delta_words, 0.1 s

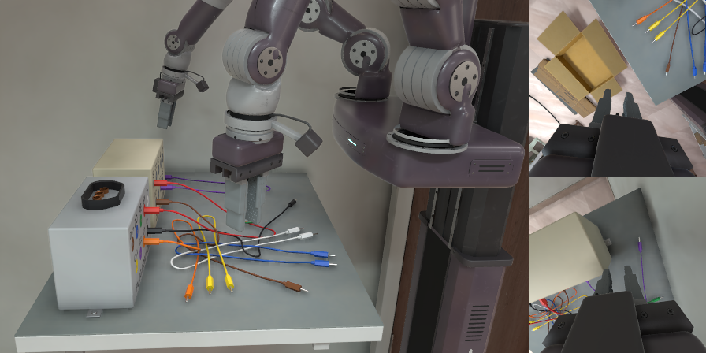R -266 325 1297, -22 97 3, 12 -1 99, 25. L -19 289 621, -4 100 4, 65 0 76, 25. Base. Camera 524, 1 34 94, 100 -4 0

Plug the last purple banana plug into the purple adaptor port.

R left 5 down 26 away 31 tipleft 5 L right 1 up 1 away 1 B500500500
